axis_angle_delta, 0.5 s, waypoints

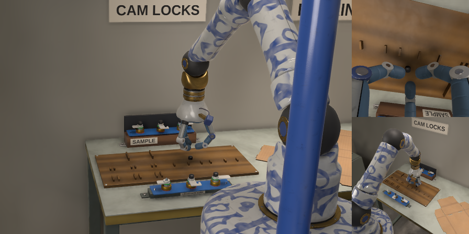R 555 -99 40, 0 0 -100, 62 78 0, 19, tips 0 -18 133, 15 9 132, -15 9 132. Base. Camera -553 733 621, 77 -54 -33, -56 -83 3

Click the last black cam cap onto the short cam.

position: 1.2 -0.8 -0.9; rotation: -0.27 -0.27 -0.93 1.3; gripper: 1.9; thumb: 0.0 0.0 0.0; index: 0.0 0.0 0.0; middle: 0.0 0.0 0.0
base: 0.0 0.0 0.0
